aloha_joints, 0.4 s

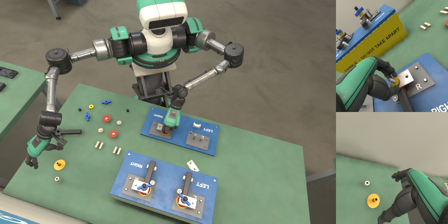R joints 129 81 -115 81 -120 78 -114, 514 -630 129, 1 0 -100, 43 -90 0, 96, tips 16 -12 123, 23 106 124, 6 104 126, -10 40 66, -22 39 59. L joints 115 24 -107 107 67 -50 62, 494 -73 67, 0 -5 -100, -83 56 -3, 18, tips 16 -30 124, 24 -64 125, 6 -61 125, -10 -43 56, -22 -42 51. Torso joints 206. Base. Camera 920 -288 990, -47 23 -85, 32 95 8
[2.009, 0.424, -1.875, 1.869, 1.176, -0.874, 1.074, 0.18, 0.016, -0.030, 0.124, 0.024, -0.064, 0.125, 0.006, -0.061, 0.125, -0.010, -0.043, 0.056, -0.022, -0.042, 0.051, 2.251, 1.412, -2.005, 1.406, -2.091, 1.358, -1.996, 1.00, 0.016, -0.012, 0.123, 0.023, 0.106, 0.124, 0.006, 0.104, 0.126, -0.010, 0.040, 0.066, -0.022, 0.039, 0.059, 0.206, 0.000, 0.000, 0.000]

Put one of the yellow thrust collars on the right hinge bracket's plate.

[2.011, 0.426, -1.874, 1.872, 1.177, -0.876, 1.075, 0.20, 0.016, -0.029, 0.124, 0.024, -0.065, 0.125, 0.006, -0.062, 0.125, -0.010, -0.043, 0.056, -0.021, -0.041, 0.052, 2.177, 1.418, -2.028, 1.415, -2.103, 1.278, -1.938, 0.77, 0.015, 0.003, 0.125, 0.024, 0.090, 0.126, 0.006, 0.090, 0.125, -0.010, 0.040, 0.066, -0.021, 0.039, 0.059, 0.206, 0.000, 0.000, 0.000]
